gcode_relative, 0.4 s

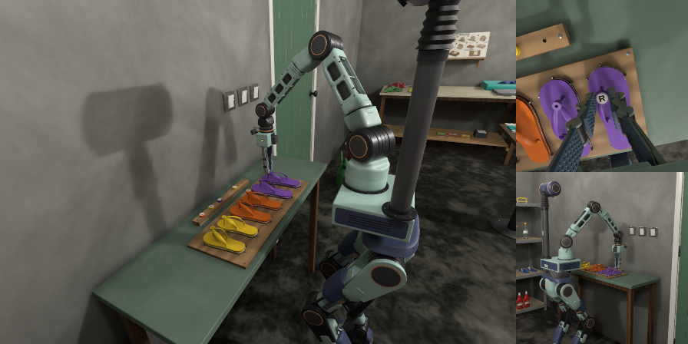R 481 -159 76, -1 0 -100, 0 -100 0, 21. Base. Camera -40 858 612, 44 -78 -44, -88 -47 -6

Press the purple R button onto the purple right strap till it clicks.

G91 G1 X-0.7 Y0.6 Z-4.5 A0.0 B0.0 C0.0 S35.6
